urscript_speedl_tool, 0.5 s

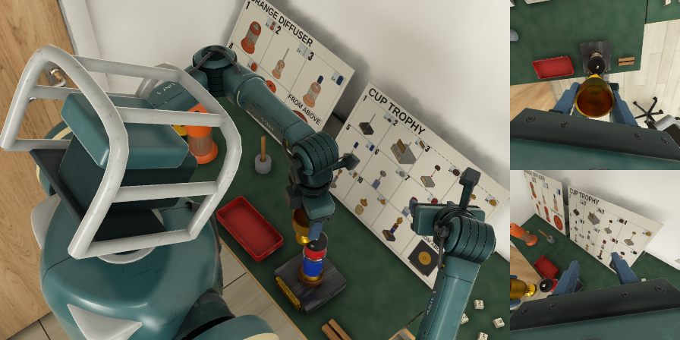R 330 907 598, 4 68 73, 100 0 -5, 59. L 102 964 605, 1 100 0, 30 0 -95, 57. Base. Camera 2021, 0 80 60, 100 0 0

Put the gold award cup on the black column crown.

speedl(in_tool([0.000, 0.000, 0.000, 0.00, 0.00, 0.00]), a=5) # right
rq_move(119) # right
speedl(in_tool([0.040, -0.001, -0.001, 0.01, -0.01, 0.00]), a=5) # left
rq_move(145) # left
set_base([0.000, 0.000, 0.000])
